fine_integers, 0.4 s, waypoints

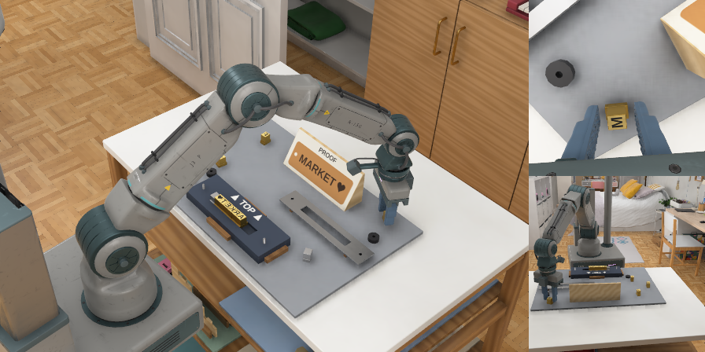R 615 -243 35, 1 0 -100, 57 82 1, 34. Camera -438 -921 1218, 53 54 -66, 71 -70 0
61531,-24289,3477,9284,29975,87,3392

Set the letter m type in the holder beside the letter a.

61503,-24275,4023,9155,30017,88,0
